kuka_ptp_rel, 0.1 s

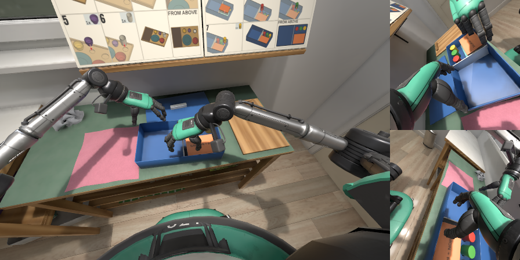R joints 48 45 -62 122 69 -62 -16, 356 -14 131, 0 1 -100, 17 99 1, 75, tips 15 1 124, 24 91 125, 6 92 125, -10 40 66, -21 39 60. L joints 53 40 -50 88 88 -73 -52, 500 117 130, -1 -1 -100, -9 100 -1, 96, tips 15 12 123, 21 -106 124, 4 -106 125, -13 -107 122, -28 -104 102. Torso joints 282. Base. Head -8 49. Camera 113 -11 568, 58 -9 -81, -14 -99 1

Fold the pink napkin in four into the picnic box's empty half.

R: PTP_REL {A1 0.10, A2 -0.28, A3 -0.11, A4 -0.06, A5 -0.23, A6 -0.17, A7 0.24}
R: GRIP(75.6)
L: PTP_REL {A1 -0.11, A2 0.17, A3 0.11, A4 0.00, A5 0.17, A6 0.02, A7 -0.21}
SET_base({forward 0.2, left 2.7, turn_left 0.00})
